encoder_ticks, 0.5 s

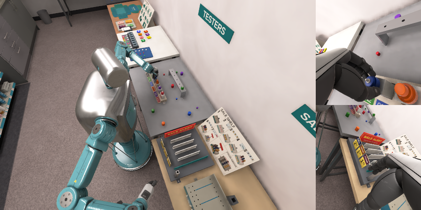R joints 124 116 -114 108 113 -80 -67, 280 -484 188, 0 0 -100, 50 86 0, 96, tips 15 -12 123, 21 106 124, 4 106 125. L joints 115 107 -139 138 27 -88 113, 273 489 96, 0 0 -100, -34 -94 0, 23, tips 15 -26 125, 24 -63 126, 6 -64 126. Torso joints 342. Base. Camera 355 -535 1114, -4 56 -83, 100 4 -2
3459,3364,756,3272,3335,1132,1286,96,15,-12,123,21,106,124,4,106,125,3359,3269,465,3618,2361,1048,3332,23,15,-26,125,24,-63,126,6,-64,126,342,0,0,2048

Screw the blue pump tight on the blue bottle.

3459,3363,754,3271,3335,1134,1285,96,15,-12,123,21,106,124,4,106,125,3024,3405,731,3549,2425,1645,2726,4,16,-46,119,23,-56,123,6,-55,122,343,0,0,2048
